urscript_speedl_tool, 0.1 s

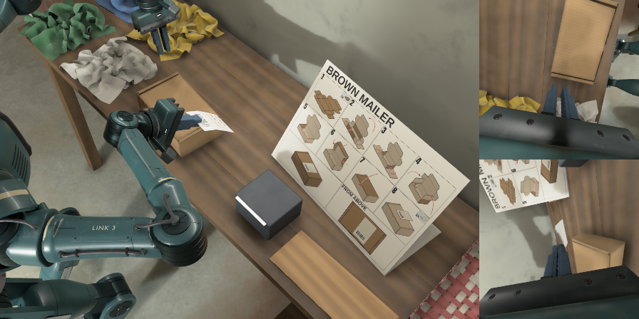R -108 920 773, 67 51 54, -40 86 -33, 0. L -209 934 1043, 12 98 -17, -81 0 -59, 9. Base. Camera 1094, 0 81 58, 100 0 0

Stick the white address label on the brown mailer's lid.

speedl(in_tool([-0.236, 0.010, 0.005, 0.24, 0.04, 0.02]), a=5) # right
rq_move(255) # right
speedl(in_tool([0.000, 0.000, 0.000, 0.00, 0.00, 0.00]), a=5) # left
rq_move(233) # left
set_base([0.000, 0.000, 0.00])
